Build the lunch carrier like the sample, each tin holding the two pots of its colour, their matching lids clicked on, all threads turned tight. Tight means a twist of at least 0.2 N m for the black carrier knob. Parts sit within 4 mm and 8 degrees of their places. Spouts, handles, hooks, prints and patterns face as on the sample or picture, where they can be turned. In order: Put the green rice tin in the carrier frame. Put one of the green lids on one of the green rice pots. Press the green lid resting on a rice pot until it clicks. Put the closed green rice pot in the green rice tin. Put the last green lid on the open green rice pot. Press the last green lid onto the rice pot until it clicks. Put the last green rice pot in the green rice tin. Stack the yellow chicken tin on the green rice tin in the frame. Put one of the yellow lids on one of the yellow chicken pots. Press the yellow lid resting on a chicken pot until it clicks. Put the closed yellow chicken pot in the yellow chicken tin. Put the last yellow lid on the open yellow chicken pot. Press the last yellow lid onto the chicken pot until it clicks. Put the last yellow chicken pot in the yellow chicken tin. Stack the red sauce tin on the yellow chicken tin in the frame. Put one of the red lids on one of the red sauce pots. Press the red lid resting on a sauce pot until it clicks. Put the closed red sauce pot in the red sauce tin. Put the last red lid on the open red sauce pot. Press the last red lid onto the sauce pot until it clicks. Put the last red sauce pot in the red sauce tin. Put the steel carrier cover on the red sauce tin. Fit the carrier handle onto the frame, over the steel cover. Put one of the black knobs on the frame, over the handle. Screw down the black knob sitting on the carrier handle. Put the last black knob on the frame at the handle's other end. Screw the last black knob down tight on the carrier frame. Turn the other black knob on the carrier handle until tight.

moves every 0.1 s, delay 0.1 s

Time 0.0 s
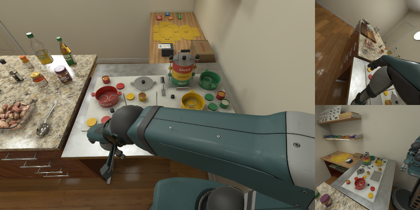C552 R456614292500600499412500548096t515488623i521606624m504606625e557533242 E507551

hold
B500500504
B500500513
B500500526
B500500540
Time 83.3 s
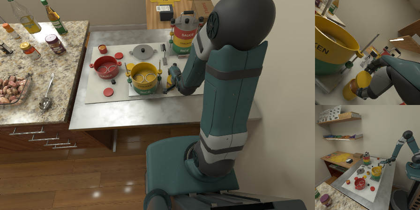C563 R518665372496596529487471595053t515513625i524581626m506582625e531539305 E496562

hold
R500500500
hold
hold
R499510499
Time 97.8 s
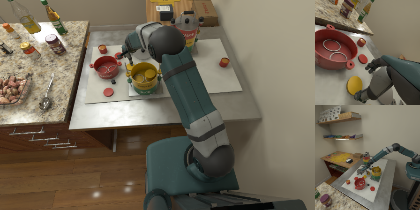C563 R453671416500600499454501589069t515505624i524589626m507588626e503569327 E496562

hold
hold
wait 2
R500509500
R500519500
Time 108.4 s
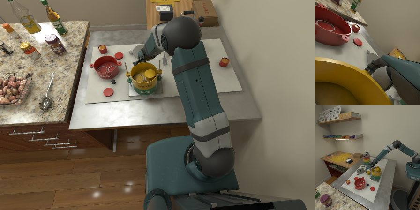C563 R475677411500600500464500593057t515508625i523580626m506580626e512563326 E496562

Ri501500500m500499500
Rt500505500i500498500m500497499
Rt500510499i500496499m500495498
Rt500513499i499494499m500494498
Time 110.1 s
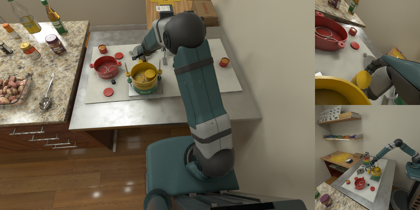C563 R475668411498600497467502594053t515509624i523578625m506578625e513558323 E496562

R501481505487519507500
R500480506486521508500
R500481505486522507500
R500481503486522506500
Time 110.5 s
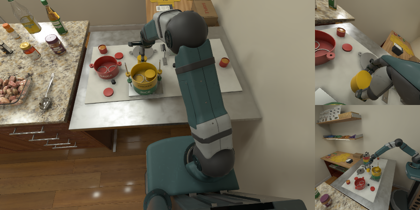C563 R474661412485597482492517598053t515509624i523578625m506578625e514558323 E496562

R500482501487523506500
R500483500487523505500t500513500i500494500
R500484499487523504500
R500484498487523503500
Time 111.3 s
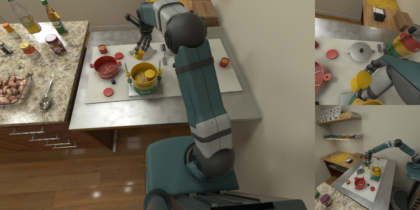C563 R473647410456584469548552571053t515509625i524578626m506578625e514559325 E496562

R499489491489524499500
R500489489489524498500
R500489489489525497500
R499490487490525496500
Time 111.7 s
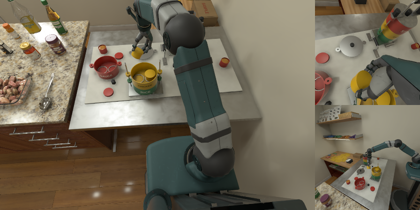C563 R473642406447580473569560542053t515509625i524578626m506578625e513560325 E496562

R499491486490524495500
R499492485490524494500
R499493484491524493500
R499494482491524492500
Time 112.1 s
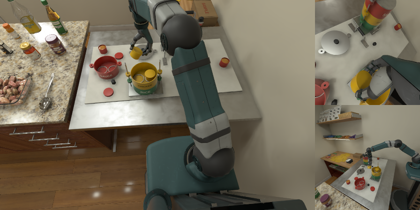C563 R472639401444581482582558506053t515509625i524578626m506578625e511560324 E496562

R499493481492524491500
R499495480492523490500
R499496480492523488500
R499498479493523487500
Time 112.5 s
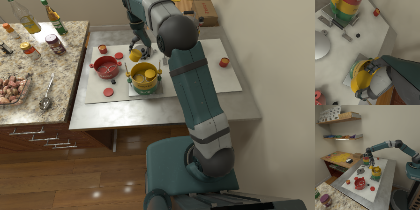C563 R471637393450586490585545472053t515509625i524578626m506578625e509560323 E496562

R498499479494522486500
R498500477494522485500
R498502477495521484500
R498505478496520484500
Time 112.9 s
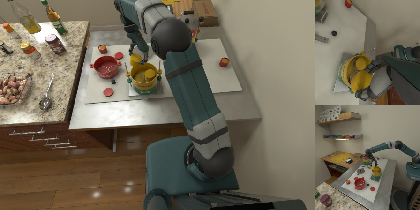C563 R471637384467594496577525442053t515509625i524578626m506578625e505562323 E496562

R499507481497519483500
R499508486497516485500
R499508492498511489500
R500505496499506494500
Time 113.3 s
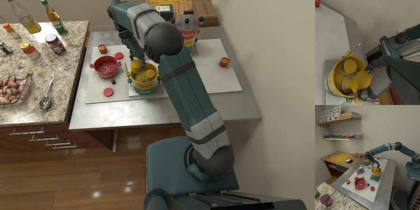C563 R471640377487599498564506423053t515509625i524578626m506578625e501565323 E496562

hold
R501500500
hold
hold
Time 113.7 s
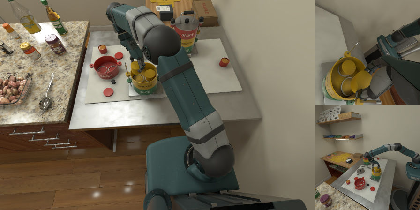C563 R471641377491600498561504421053t515509625i524578626m506578625e500567324 E496562

hold
hold
hold
R500512500
R500525500
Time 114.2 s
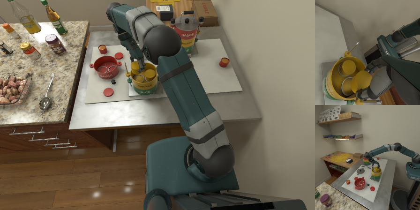C563 R471641377490600498562504421053t515509625i524578626m506578625e500567324 E496562

R501534500
R500535500
R501528500
R500518500
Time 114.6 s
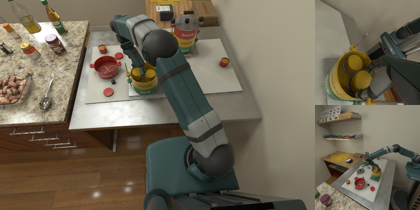C563 R471655377491600497562504421053t515509625i524578626m506578625e499571326 E496562

R500508500
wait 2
Rt501510499i499495499m500495499
R500500500t500503500i500498500m500498500
R500499500t500499500i500501500m500501500
R500497500t500497500i500503500m500503500
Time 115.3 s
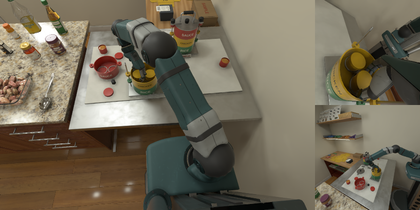C563 R471658377490600498562504421054t515509625i524578626m506578625e498573327 E496562

R500485500t500495500i500505500m500505500
R500470500t500495500i500510500m500509500
R503456495t500495500i500507500m500506500
R506449490t500499500i500503500
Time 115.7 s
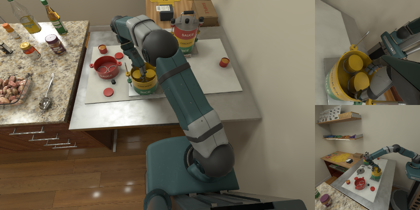C563 R471652377490600498562504421064t515505625i524584626m506584626e499570325 E496562

R507446487t500503500
R508447487
R507456489
R505468492
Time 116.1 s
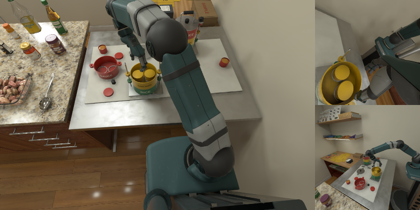C563 R474631372490599498562505421067t515505625i524587626m507587626e503558318 E496562

R502483496
hold
R500500500
hold
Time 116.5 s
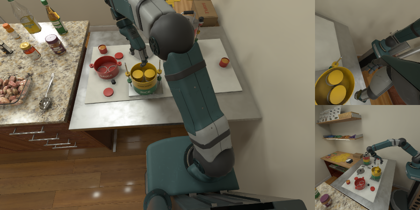C563 R475622370490600498562504421066t515506625i524587626m507587626e505555316 E496562

B500500501
B502500510
B504500526
R499500500 B507500545
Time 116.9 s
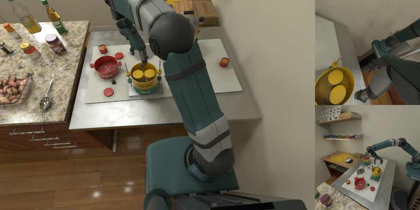C563 R475622370490600498562504421066t515506625i524587626m507587626e504555316 E496562

R498500499 B510501559
B511501566
B511501567
B510501561
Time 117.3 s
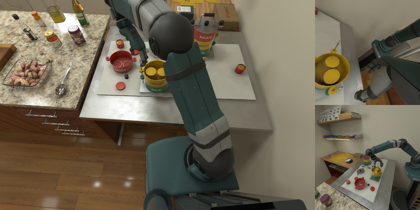C563 R475622370491600498562504421066t515506625i524587626m507587626e505555315 E496562

B509500551
B506500535
B503500517
R502499501 B508500500
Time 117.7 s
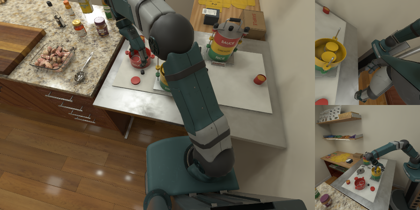C563 R475622370491600498562504421066t515506625i524587626m507587626e505555315 E496562

B522500486
R502501503 B538499476
B550499470
R502501503 B556498468
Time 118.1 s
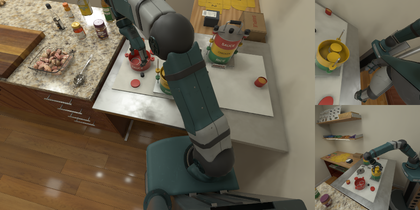C563 R475622370490600498562504421066t515506625i524587626m506587626e505555316 E496562

B555498469
B546499473
B533499482
R499499497 B517500490
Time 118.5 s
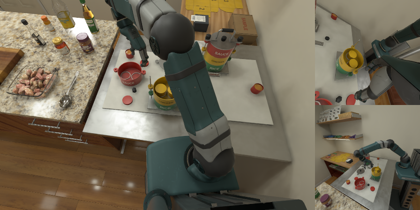C563 R475622370490599497562504421066t515506625i524587626m507587626e505554315 E496562

hold
R499499497
hold
hold
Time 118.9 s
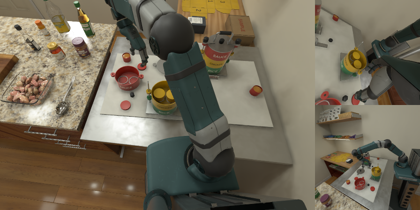C563 R475622370490600498562504421066t515506625i524587626m506587626e505555316 E496562

hold
hold
R498505504500493506500t500502500i500498500m500496500
R495511510500485512500t500510500i500490500m500488500
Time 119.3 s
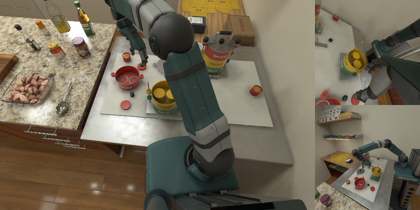C563 R475622370490600498562504421066t515506625i524587626m506587626e505555316 E496562

R492516515500477518500i500490500m500488500
R490519517500472520500t500510500i500489500m500488500
R489521518501469521500t500509500i500487500m500487500
R489522518502468520500t500510500i500488500m500494500
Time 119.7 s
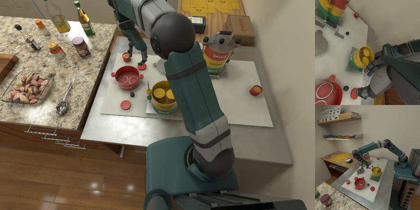C563 R471628375470595491579520442045t515515625i524576626m506574626e505555317 E496562

R489522519503468519500t500511499m500494499
R488521519504467517500t500502499i499497499m500497499
R487520520505466516500t500505499i499495499m500494499
R487521520505466515500t499500500i500499500m499500500
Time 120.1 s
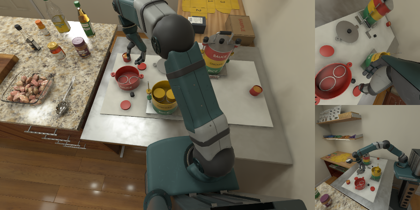C563 R466636382453585476588544483023t515526624i524565626m506565625e506558320 E496562

R487521520506466513500t500505499i500497499m500499499
R487521520507465512500t500502500i500502500m500501500
R487520520508465511500t500502500i500500499m500499500
R486519520508465510500t500505499i500498500m500497500
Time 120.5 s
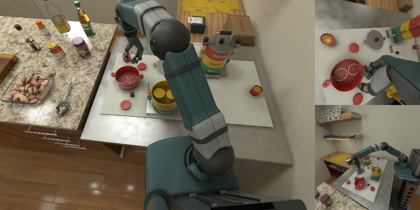C563 R461645390454578459575559528018t515529624i523562625m506563624e505563324 E496562

R486519519509465508500t501509498i499495499m500495499
R485519520509464507500t500498501i500503501m500502501
R485519519510464506500t500496501i501504501
R485519519511464505500i501504501
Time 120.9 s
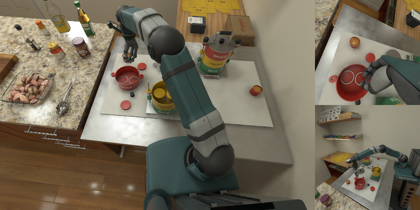C563 R456653397469579447544561566011t516534623i523560624m506561624e502571328 E496562

R485519518511465504500
R486518516511466502500
R490515511510472501500
R493511506508480501500
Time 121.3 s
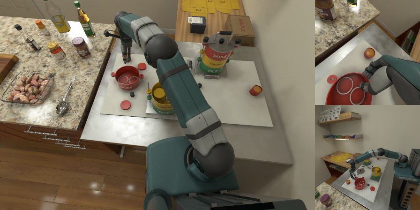C563 R451661405491586449501551586019t515530624i524564625m506564625e499579331 E496562

R497505502505489500500
hold
hold
R500500500500500500500
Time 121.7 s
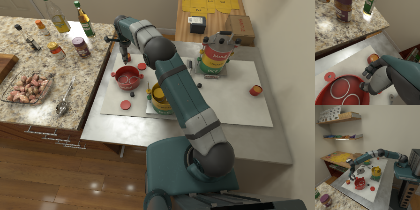C563 R449664407500589455484545588019t515530624i524564625m506564625e499580331 E496562

hold
hold
R500510500
R500519500
R500525500
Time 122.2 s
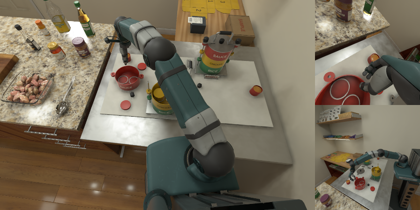C563 R449666407500589455484545588019t515530624i524564625m506564625e498581331 E496562

R500523500
R500519499
R500513500t500504501i500495500m500495500
R500507500
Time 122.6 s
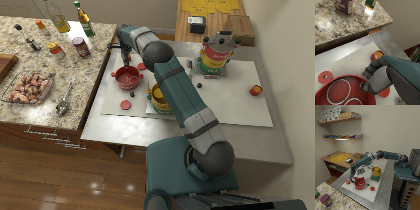C563 R449675407500589455484545588019t515530624i524564625m506564625e498585332 E496562

R501503500t500504500i500494500m500494500
R501501500t500506500i500494500m500494500
Ri500494500m500494500
R500500500t500505500i500494500m500494500
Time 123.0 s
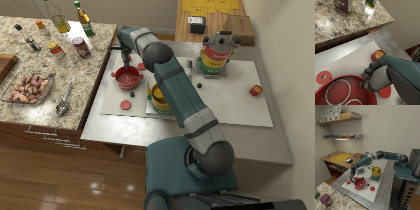C563 R449677407500589455484545588006t516535625i524557626m506557626e498586333 E496562

Rt500501499i500497499m500499499
Rt501518493i498492496m499493495
Rt504534482i495484491m499485490
Rt506543473i494478488m498480487
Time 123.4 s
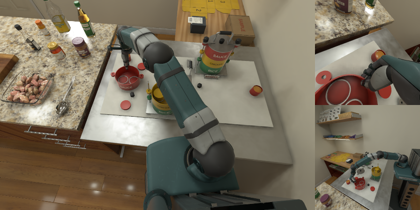C563 R449677407500589455484544588000t515539624i524553625m506554624e498586333 E496562

hold
Rt507539475
hold
R500498499
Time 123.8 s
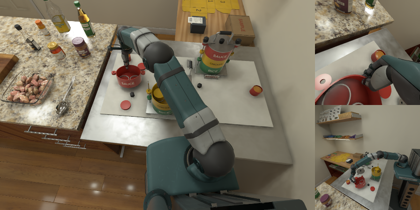C563 R449677407500589455484544588000t515541623i523552624m507553624e498586333 E496562

hold
hold
hold
R500487500
